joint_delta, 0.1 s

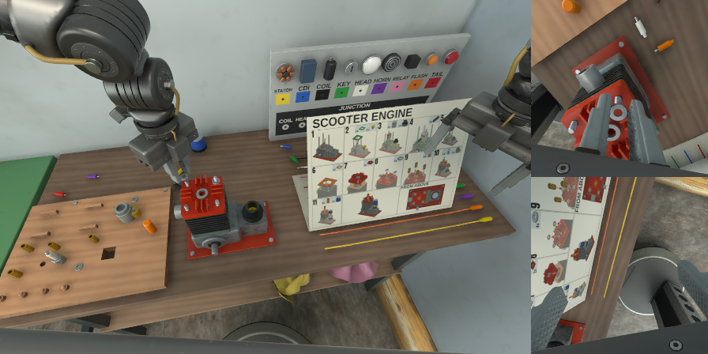R joints 140 46 -131 125 -70 25 -150, 428 -341 266, 0 0 -100, -76 -65 0, 110. L joints 118 29 -113 124 -69 15 60, 443 199 199, 0 0 -100, 85 -53 0, 18. Torso joints 743. Base. Camera 124 3 607, 61 3 -79, 5 -100 0

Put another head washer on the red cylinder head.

R500500500500500500500500 L496500499501501495500496 B500500500
